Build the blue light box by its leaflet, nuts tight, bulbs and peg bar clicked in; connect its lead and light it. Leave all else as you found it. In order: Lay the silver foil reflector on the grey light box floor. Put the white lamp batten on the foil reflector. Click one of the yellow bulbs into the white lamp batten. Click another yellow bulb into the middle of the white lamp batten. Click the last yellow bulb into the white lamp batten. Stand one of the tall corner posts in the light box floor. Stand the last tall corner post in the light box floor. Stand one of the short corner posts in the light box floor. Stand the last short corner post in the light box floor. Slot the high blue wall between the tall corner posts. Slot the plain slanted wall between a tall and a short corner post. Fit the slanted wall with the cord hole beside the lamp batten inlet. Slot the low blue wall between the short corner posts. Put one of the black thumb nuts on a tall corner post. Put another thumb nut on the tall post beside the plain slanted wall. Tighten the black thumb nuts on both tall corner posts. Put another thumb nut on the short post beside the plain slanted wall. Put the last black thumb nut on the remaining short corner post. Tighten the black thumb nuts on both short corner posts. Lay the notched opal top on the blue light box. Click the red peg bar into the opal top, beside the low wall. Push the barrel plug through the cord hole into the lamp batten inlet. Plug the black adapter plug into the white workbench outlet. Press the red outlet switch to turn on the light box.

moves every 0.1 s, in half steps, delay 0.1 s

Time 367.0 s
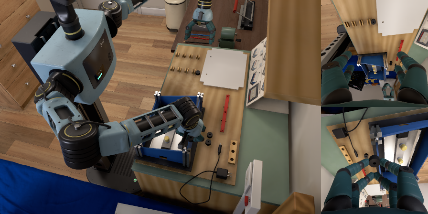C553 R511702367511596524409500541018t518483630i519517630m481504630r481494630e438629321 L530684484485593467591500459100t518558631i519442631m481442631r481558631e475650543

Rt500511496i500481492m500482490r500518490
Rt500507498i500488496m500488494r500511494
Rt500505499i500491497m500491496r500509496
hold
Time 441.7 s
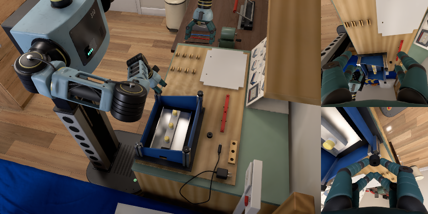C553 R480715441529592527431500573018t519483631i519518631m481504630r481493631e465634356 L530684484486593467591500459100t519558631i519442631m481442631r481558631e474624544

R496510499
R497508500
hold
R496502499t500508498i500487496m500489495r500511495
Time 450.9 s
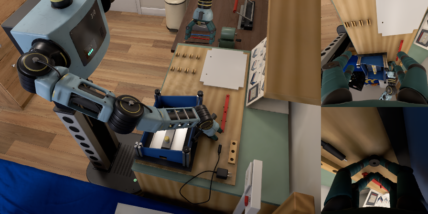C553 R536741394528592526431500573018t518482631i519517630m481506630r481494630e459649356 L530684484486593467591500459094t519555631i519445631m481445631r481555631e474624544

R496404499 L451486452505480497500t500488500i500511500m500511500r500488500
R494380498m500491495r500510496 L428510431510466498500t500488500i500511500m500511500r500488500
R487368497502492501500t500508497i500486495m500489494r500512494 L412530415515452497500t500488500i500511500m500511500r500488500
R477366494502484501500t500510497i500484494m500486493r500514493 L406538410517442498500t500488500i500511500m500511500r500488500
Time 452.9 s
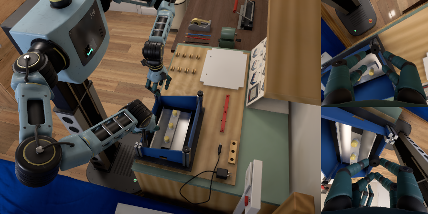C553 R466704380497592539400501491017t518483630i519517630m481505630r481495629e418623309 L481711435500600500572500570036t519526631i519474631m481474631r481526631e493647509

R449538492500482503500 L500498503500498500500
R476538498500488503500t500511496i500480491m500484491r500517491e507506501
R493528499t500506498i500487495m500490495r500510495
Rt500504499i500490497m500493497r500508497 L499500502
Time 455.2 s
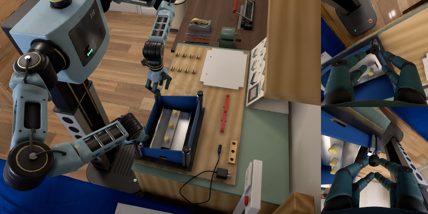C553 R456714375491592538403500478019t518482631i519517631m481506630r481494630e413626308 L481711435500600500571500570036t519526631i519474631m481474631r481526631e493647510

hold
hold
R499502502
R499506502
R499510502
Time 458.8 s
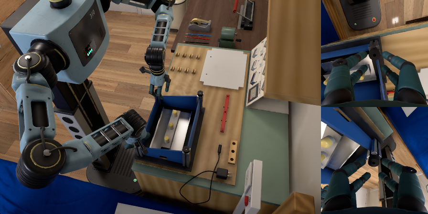C553 R455717375484595525417501444034t519473631i519524631m481519631r481481631e419627310 L482718436500600500548500588031t519524631i519476631m481476631r481524631e490651511

R486502491478364469500t500503500e535500513 L497498503
R487502487484364466500m500502500r500498500e507504504 L497498503500496500500
R490504484490364468500e482512493 L497498503500496500500
R494502482497364475500e468510489 L497498500500496500500
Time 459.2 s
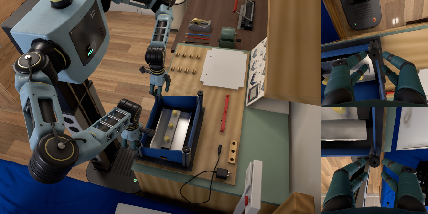C553 R453718372493600502490501401032t519476631i519524631m481524631r481476631e425626312 L482718436500600500546500589031t519524631i519476631m481476631r481524631e490651511

R500502482501364483500e465508489 L499500502500496500500
R505500481502362491500e472500490 L499500502500496500500
R510500482501362496500e479500494 L499500502500496500500
R513500484498362499500 L499500502500496500500
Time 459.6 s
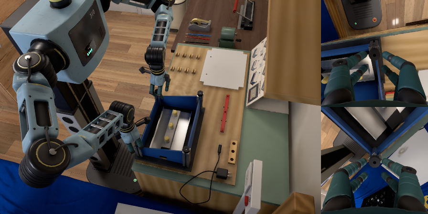C553 R454718369500600500555500417032t519476631i519524631m481524631r481476631e421627310 L482718436500600500544500590031t519524631i519476631m481476631r481524631e490651512

R516498490498362499500
R519498492498362499500e509494502 L499500502500496500500
R521498496500362500500e515494504
R522498502499362502500 L499498502500496500500
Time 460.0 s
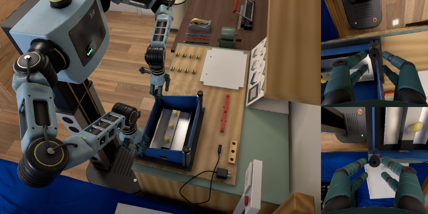C553 R457718367501600500600499491032t519476631i519524631m481524631r481476631e421626310 L482718436500600500542500591031t519524631i519476631m481476631r481524631e490652511

R517500504499386502500
R510500503500428500500
hold
hold
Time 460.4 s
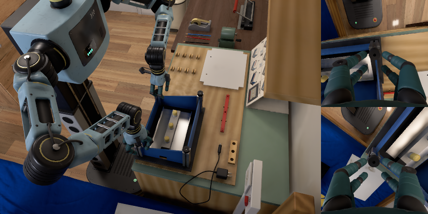C553 R460718367500600500592500539032t519476631i519524631m481524631r481476631e424625311 L482718436500600500541500591031t519524631i519476631m481476631r481524631e490652511

R497498500498498499500
L499500502
hold
Rt500506500i500495500m500495500r500505500 Lt500495500i500505500m500505500r500495500
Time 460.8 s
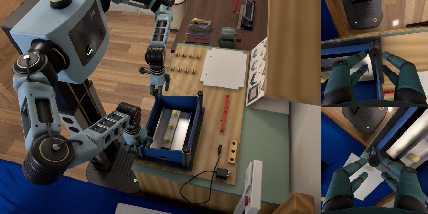C553 R459718367501600500591499541032t519476631i519524631m481524631r481476631e424625311 L482718436500600500541500591031t519524631i519476631m481476631r481524631e490652512

R499500502500502500500 L499500502498502499500
R497500500500506500500t500506500i500495500m500495500 L499500502498506499500t500495500m500505500r500495500
R494500501500518500500t500502500i500498500m500499500r500501500 L496500499500520500500t500499500m500502500
R492498501500536500500t500504498i500494498m500494498r500505498 L495500496500540500500t500495498i500509497m500508497r500492497
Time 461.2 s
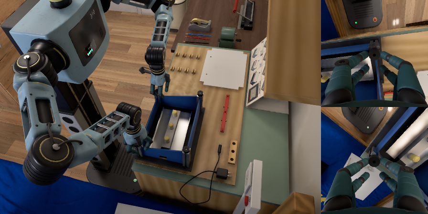C553 R459718367501600500593500538022t519481632i519519631m481519631r481480631e424625311 L482718436500600500544500590023t519519631i519480631m481481631r481519631e490651512

R487498500500568500500t500509496i500487495m500488495r500512495 L491500492500574500500t500490496i500516494m500515494r500485494
R483498499500598500500t500512495i500482492m500483493r500517493 L488500490500606500500t500488496i500519493m500517493r500483493e519478480
R480498502500618500500 L482498488500628500500i500518493r500488495e523474475
R478498505500626500500t500513496i500482493m500491497r500509497 L479498491500636500500t500488496i500519492m500507497r500493497e523470475
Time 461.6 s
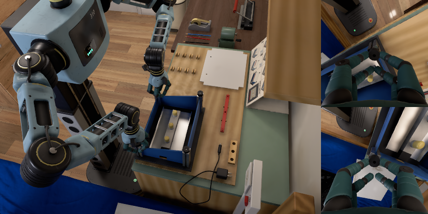C553 R457718367500600500600500500018t518483630i519517630m481507626r481493626e422627310 L481719435500600500577500564018t519517630i519482630m481494626r481506626e491650510

R480498509500630500500t500512496m500495499r500505499 L478498495500640500500t500489496i500518493m500505498r500495498e521472478
R481498513501630498500t500511496i500484494m500496499r500504499 L477498499500640500500t500490497i500516494m500504499r500496499e518472481
R485498516501630498500t500509497i500486496m500499500r500501500 L476498504500640500500t500491497m500503499r500497499e518470484
R488498518501630498500t500507498i500490497m500502501r500499501 L477498509500640500500i500514495m500502499r500498499
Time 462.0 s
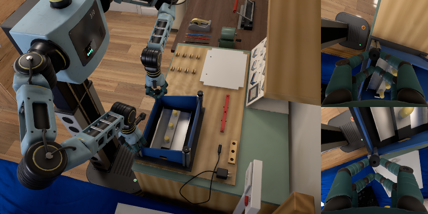C553 R454718368500600500574500433018t518483631i519517630m481506627r481493627e419629310 L477718434500600500599500489018t519517630i519482630m481493627r481506627e495645506

R491498521500630500500t500506498i500492497m500504501r500496501 L479500514500640500500t500492498i500513496m500501500r500499500
R492498522500630500500t500504499i500494498m500505502r500495502e506516505 L480500518500642500500t500493498i500511497m500500501r500500501
R497500523500630500500t501504499i500496499m500506502r500494502 L485500521500642500500m500499501r500501501
R501500521500630500500t501503499 L489500522500642500500t500494498i500509497m500498501r500502501
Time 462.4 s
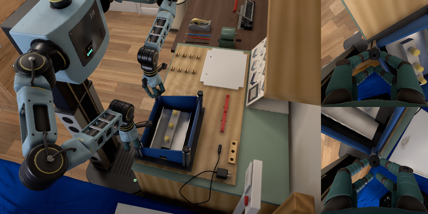C553 R453718371500600500509500400019t518482631i519518631m481510628r481489628e418633310 L474719436500600499561499421019t519517631i519482631m481492628r481507628e497640505

R504500521500630500500t500504499m500502501 L494500523501640498500t500496499i500506498m500496501r500504501e514456496
R509500520498630499500t500505499i500494498m500499500r500501500 L498500524501640498500t500497500i500505499m500495502r500505502
R512500517498630499500t500507498i500491497m500497499r500503499 L504500524501640498500i500504499m500495502r500505502
R514500514501630498500 L507500523502640501500t500497499m500497501r500503501
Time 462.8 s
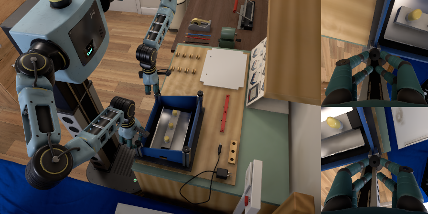C553 R454718374500600500439500421019t518483631i519518631m481513630r481487629e419636312 L473719439501600499485500401020t519518631i519482631m481489629r481511629e499634504

R517498511501630498500t500505499i500493498m500499500r500501500 L511500522502640501500r500502501
R518498510501630498500t500504499i500494498m500502500r500498501e506516508 L513500519502640501500i500502499m500498500r500502500e508452491
R519498505500630500500t500503499i500496499m500503501r500496501 L517500514500642500500e508454491
R520500501500630500500t501502499i500497499m500504501r500496501 L520500511500642500500t499495498i501505498m500502499r500498499e503474497
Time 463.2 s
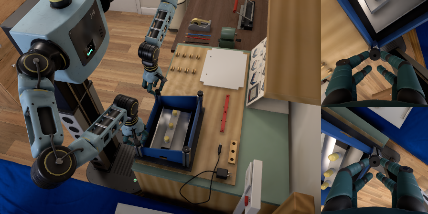C553 R457718376500600500401500483019t518483631i519518631m481512629r481488629e420640313 L475719442500600500418500442020t519518631i519482631m481486630r481514630e500627504

R518500497500630500500m500504501r500496501 L521498506501640498500t499493498i501510497m500506498r500494498e502482504
R515500494500630500500m500502501r500498501 L522498502501640498500t500490496i501514495m500510496r500490496e500492503
R515500491500630500500t500504499i499492497m500497499r500503499 L520498498501640498500i501514495m500509497e501492496
R513500487500630500500t500507498i500488496m500492497r500508497 L521500494500642500500t500491497i501513495m500504498r500496498e501496496
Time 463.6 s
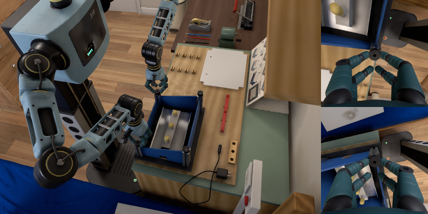C553 R460718375500600500416500554020t519482631i519519631m481515630r481484630e420642314 L479719443500600500402500519018t519517630i519483630m481492627r481507627e501623504

R510498485498630499500t500508498 L519498490500642500500t499492498i501511496m500501500r500499500e503490487
R507498482498630499500 L514498486500640500500t499494498i501509497m500499501r500501501e503496484
R502498481500630500500t500506498i500490497m500499500r500501500 L511498483500640500500i501508497m500498501r500502501e504496480
R500500482500622500500t500505499i500493498m500503502r500497502 L507500482500634500500t500495499i501507498m500497501r500503501e505492478
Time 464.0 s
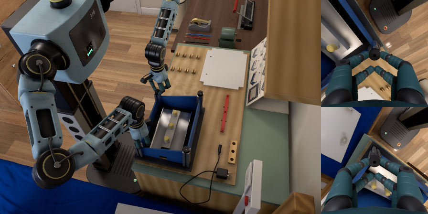C553 R462718373500600500475500597018t519483631i519518631m481508627r481491627e418644314 L481719441500600500446500584019t519517631i519483631m481492628r481508628e501622502

R499500489500588500500t500504499i500494498m500505502r500495502 L504500488500596500500t500496499i501505498m500496501r500504501
Rt500503499i500495499m500505502r500495502 L501498493498554499500t500497499m500496501r500504501
R498498499500518500500t500502499i500496499m500505501r500496501 Li501505499
Ri500497499r500496501 Lt500496498i501507498m500499500r500501500
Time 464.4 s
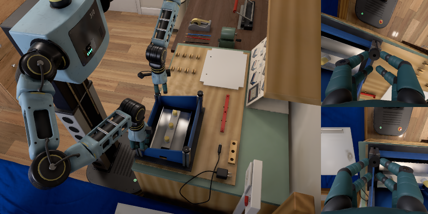C553 R462719370500600500522500598019t519483631i519518631m481512629r481487630e415645314 L482719439500600500495500600020t519518631i519482631m481489629r481511629e502621499

Rm500503501 Lt500493498i501510497m500504499r500496499
R499500502t500504499i500495499m500499500r500499500 Lt500491498i501513496m500507498r500493498
Rt500502500i500497500m500499500r500501500 L500500503500498500500t500496499i500506498m500503499r500497499
R499500502500496500500t500499500i500499500 L500500503500496500500t500501500i500499500m500497501r500503501
